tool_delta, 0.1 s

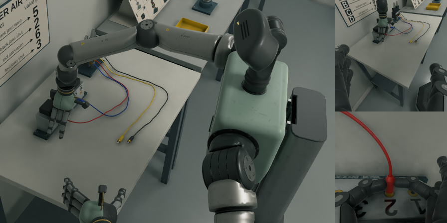R -243 1290 1191, -7 99 -8, -24 -9 -97, 7, tips 0 -15 127, 23 79 145, 0 10 130, -23 83 144. L -71 1013 688, -19 37 91, 97 18 14, 126, tips 0 76 145, 23 -74 147, 0 -74 147, -23 -74 147. Base. Camera 1333, 9 70 70, 99 -12 0

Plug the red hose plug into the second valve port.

R502500500500500500501t500499500i500502499m500500499r500502499 L500500500500500500500 B500500500
